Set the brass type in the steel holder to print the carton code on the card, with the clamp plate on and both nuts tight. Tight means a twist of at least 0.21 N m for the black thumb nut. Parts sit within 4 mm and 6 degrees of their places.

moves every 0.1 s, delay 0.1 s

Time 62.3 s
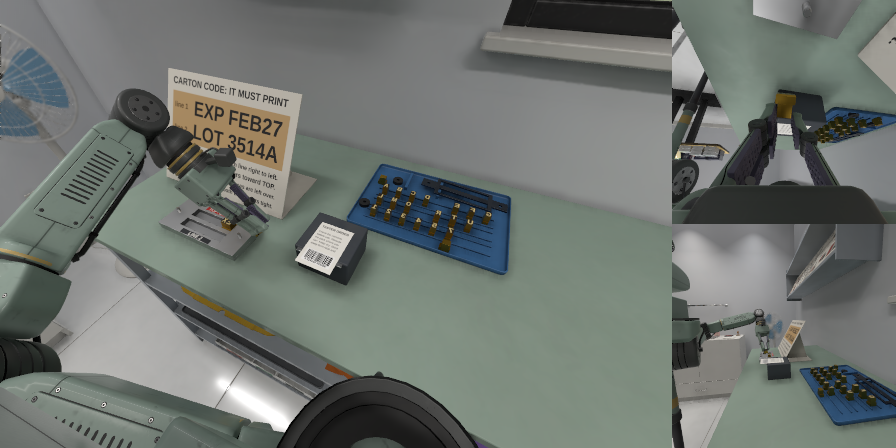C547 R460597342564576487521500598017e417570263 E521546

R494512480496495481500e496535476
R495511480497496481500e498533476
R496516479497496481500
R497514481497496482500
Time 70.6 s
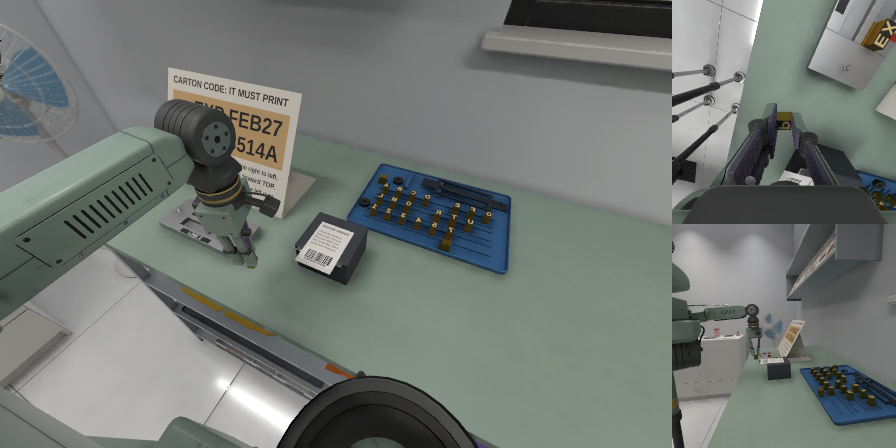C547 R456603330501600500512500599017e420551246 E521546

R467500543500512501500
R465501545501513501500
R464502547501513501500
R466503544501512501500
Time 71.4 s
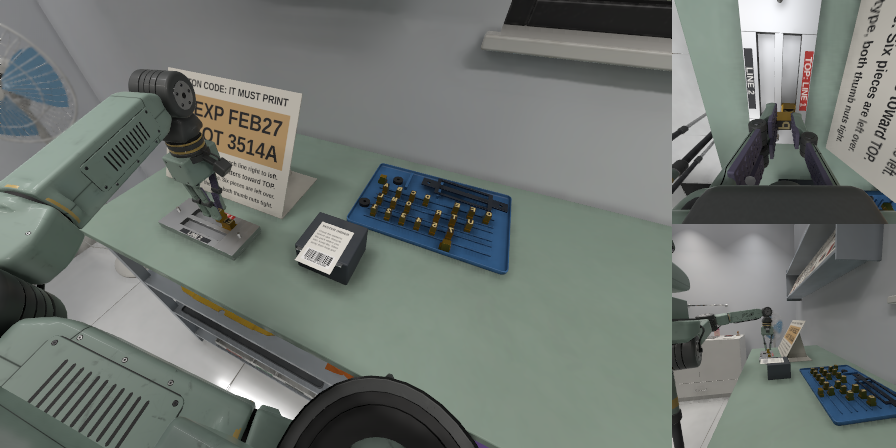C547 R431605363501600499542500591017e422557273 E521546

R496501506
hold
hold
hold
hold
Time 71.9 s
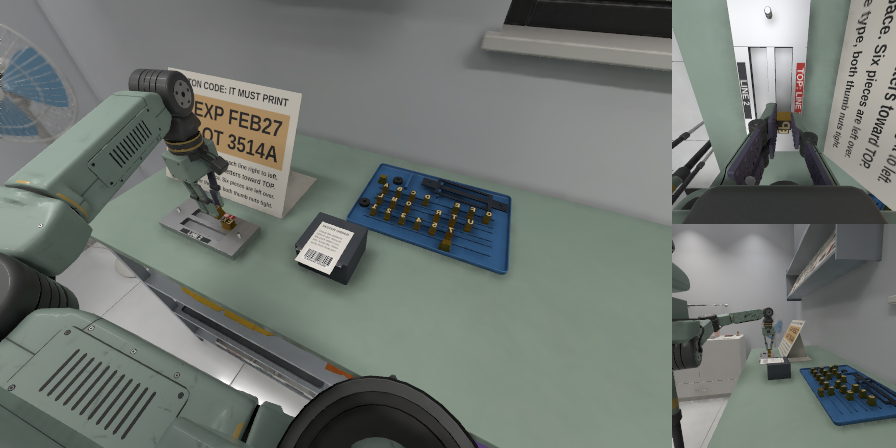C547 R429605365500600500544500590017e423558276 E521546

R499500500
R499502500
R499505500
R500508500
R500509500
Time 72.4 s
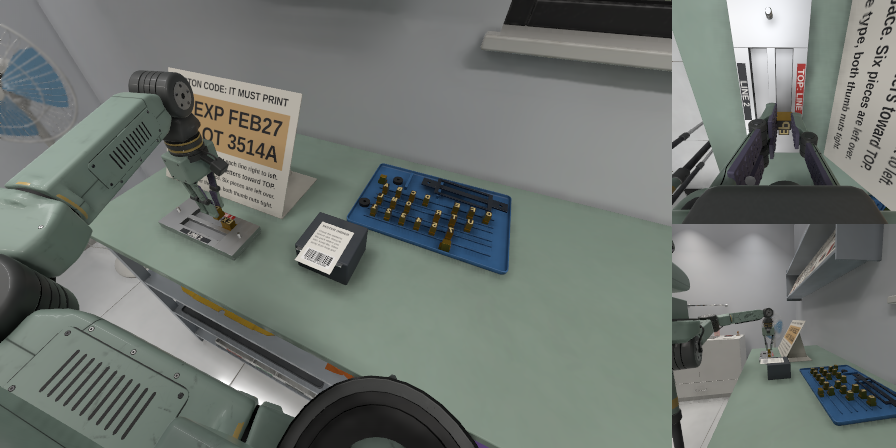C547 R429606365500600500544500590017e423558276 E521546

R500510499
R500508499
R500505500
R500503500
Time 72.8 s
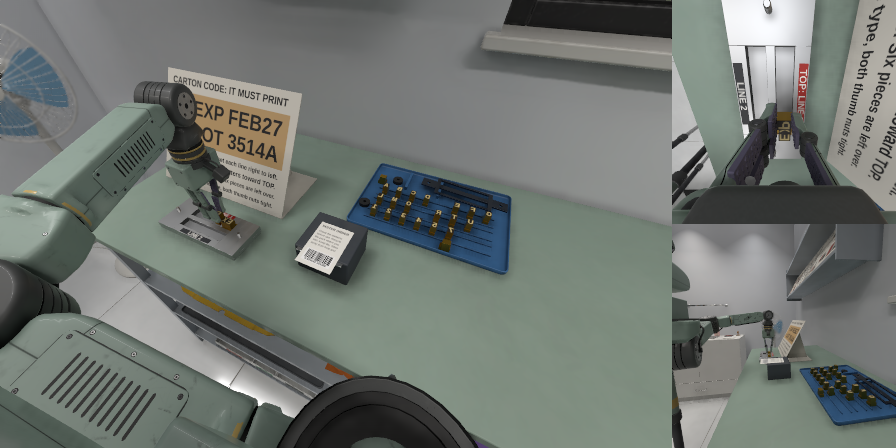C547 R429610365500600500544500590017e422560275 E521546

R500503499
R500504499
R499505499
R499505500
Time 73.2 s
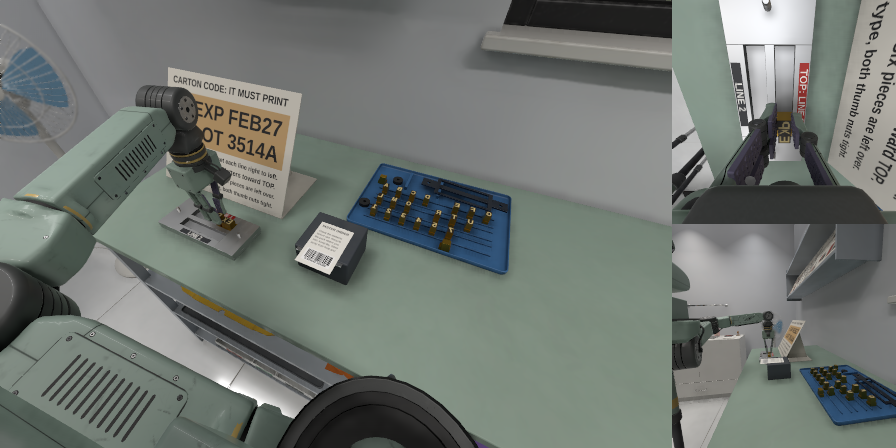C547 R429612365500600500544500590017e422561275 E521546

R500504500
R502503500
R503502500
hold
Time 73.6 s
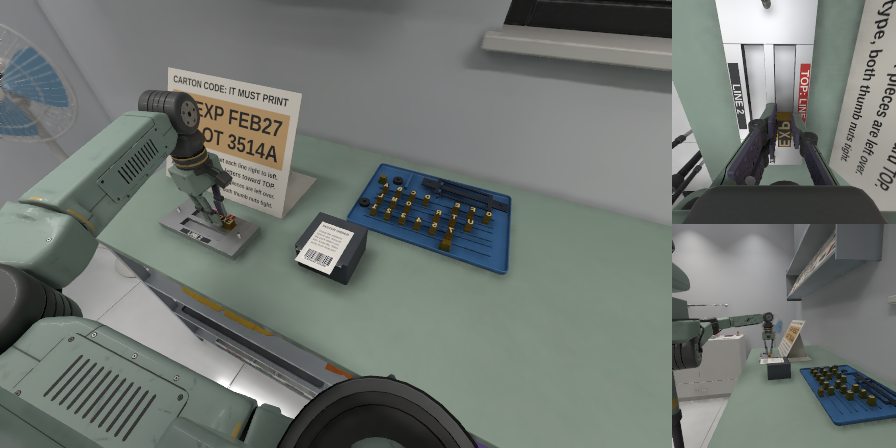C547 R429613365500600500544500590017e422562275 E521546

hold
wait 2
R501500500500500500510
R501500500500500500506
hold
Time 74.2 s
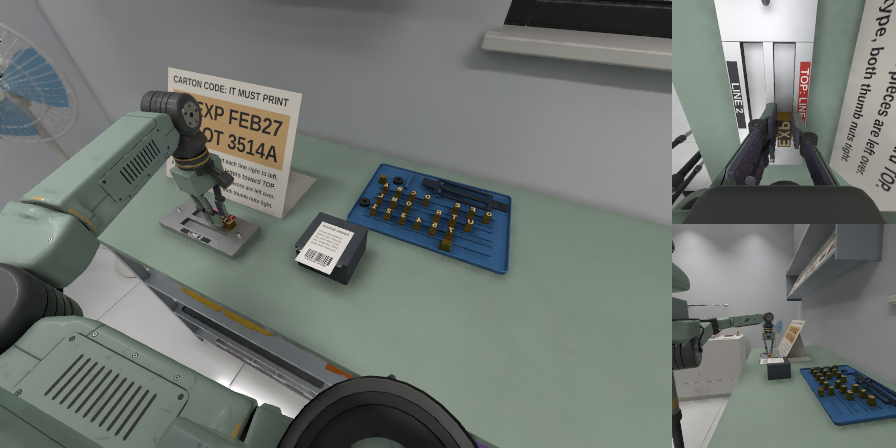C547 R429614365500600500544500590018e422562275 E521546

hold
R500499500
R500497500
R500489500
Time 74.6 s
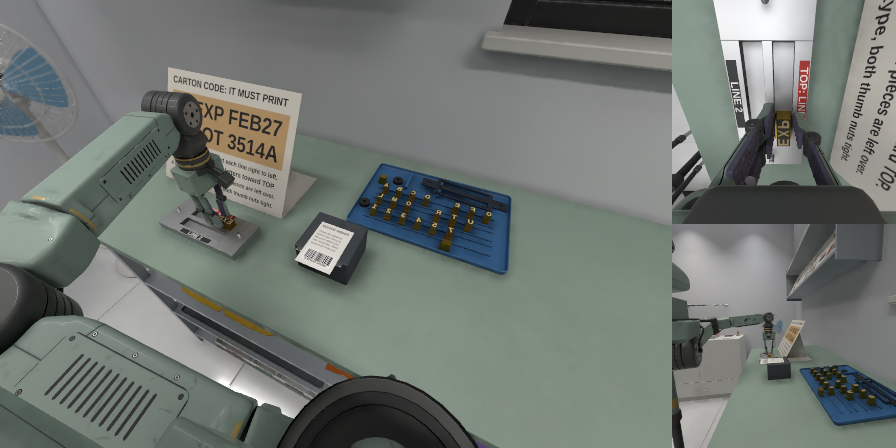C547 R429614365500600500544500590024e422562275 E521546

R500477500
R504469500500501500500
R511469499500504500500
R524474497500508500500
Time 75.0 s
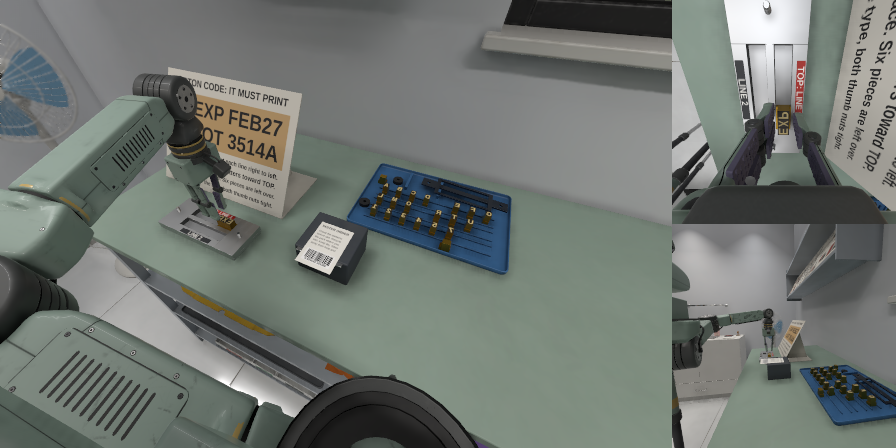C547 R430605365500600500545500589024e423558276 E521546

R538478495500513500500
R551484494500517500500
R559490493500520500500
R563495492500521500500
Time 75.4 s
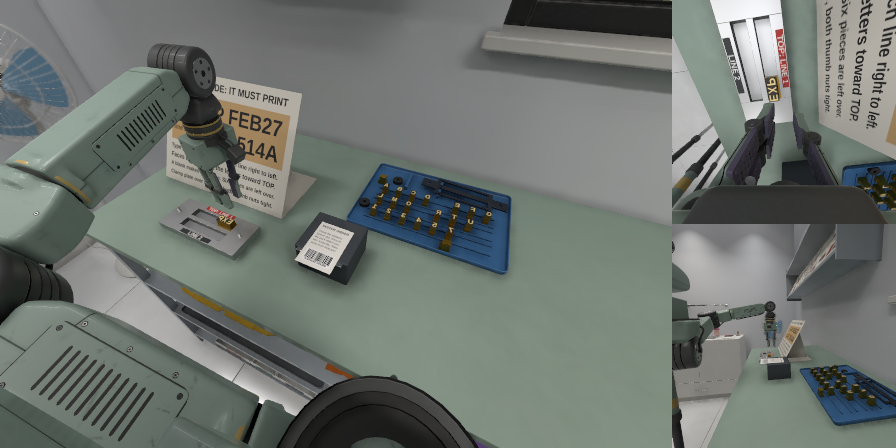C547 R444596363499600501559500581024e424553276 E521546

R565498492499522499500e507495514
R565500492499522499500
R563501492500521499500
R564501492500521499500
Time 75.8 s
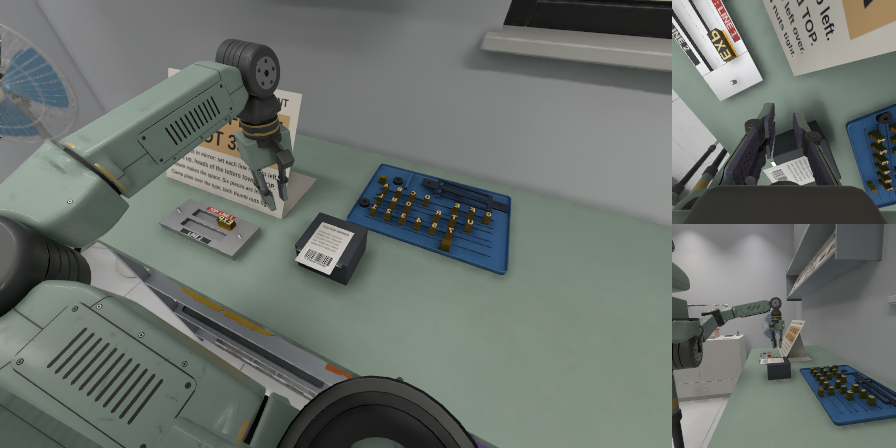C547 R471595360499600500581500559024e427551282 E521546

R565500492500522499500
R563500493499521500500
R562500492499521500500
R564501492500522499500
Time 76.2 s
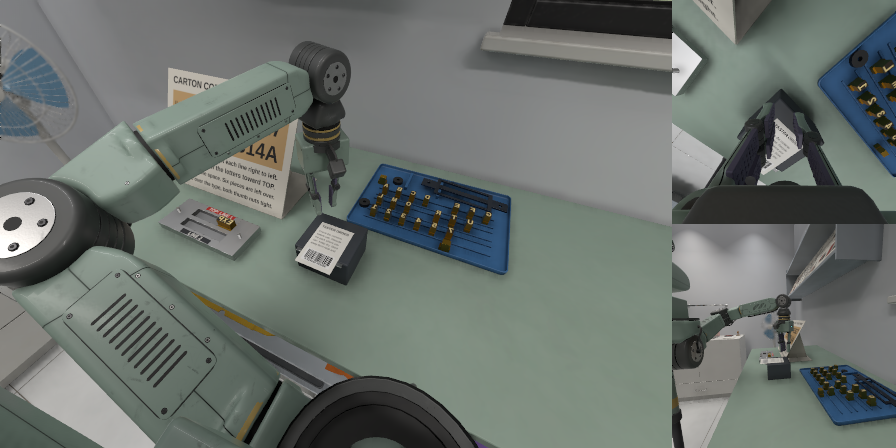C547 R497595356499600500595500532024e434551293 E521546

R562503492500521499500
R563508492500521499500e533498534
R563513493500521500500
R563517493500521499500
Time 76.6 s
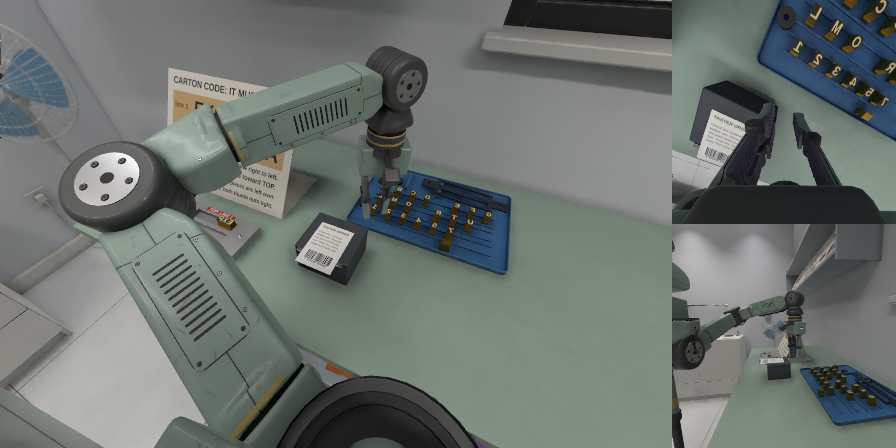C547 R524597353499600500600501501024e446550308 E521546

R564520492500521499500
R560521492500520499500
R551521494500517499500
R540519495500513499500
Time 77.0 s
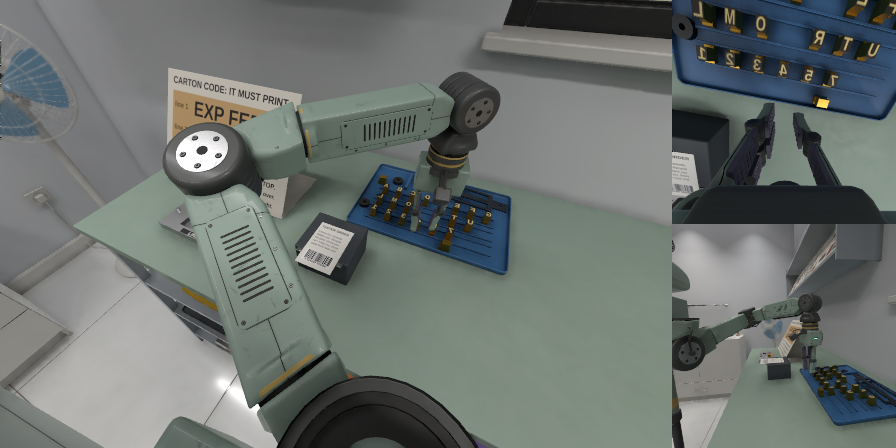C547 R550604349499600500596501471024e464552322 E521546

R528515497501509499500
R517510498501506499500
R507505500
hold
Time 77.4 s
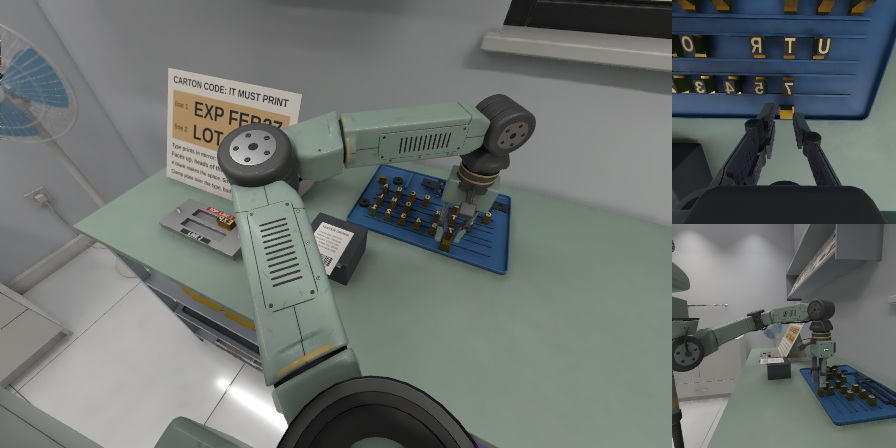C547 R562611348500600500590500457024e474556328 E521546

R500500500500500500500
hold
hold
hold
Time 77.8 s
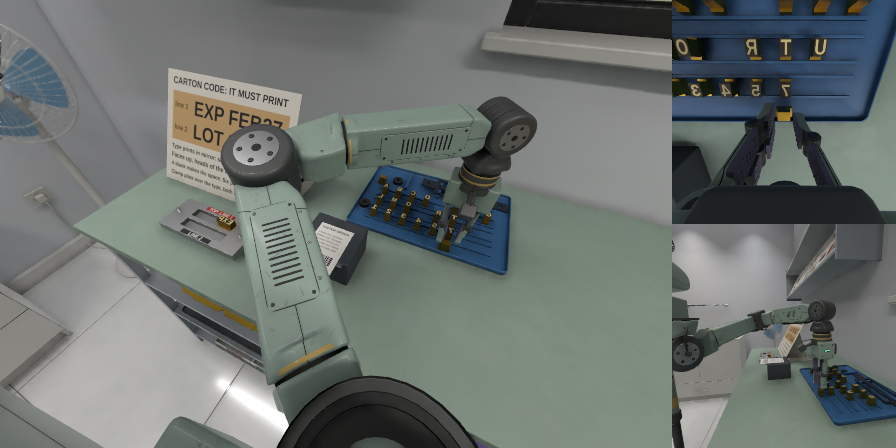C547 R563611348500600500590500456024e475556328 E521546

R500503501
R501506502500499500500
R501507501
R500505501
R499506500
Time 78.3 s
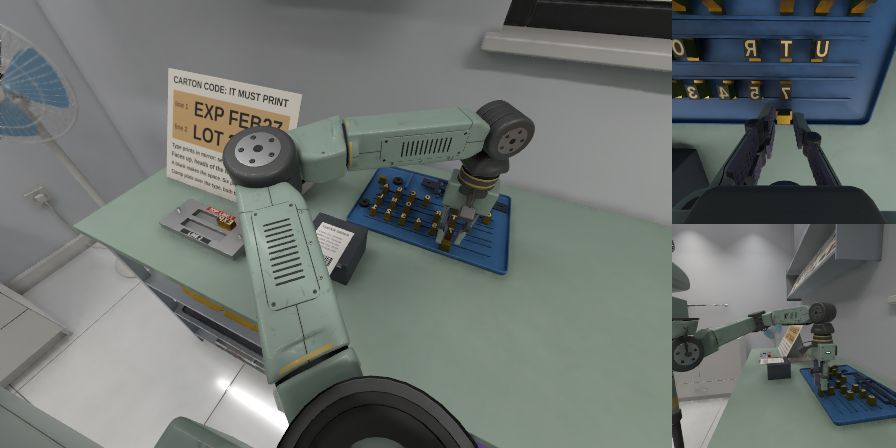C547 R563613348500600500590500457024e475557328 E521546

R500507500
R500505500
R500502500500500500490
R500501500
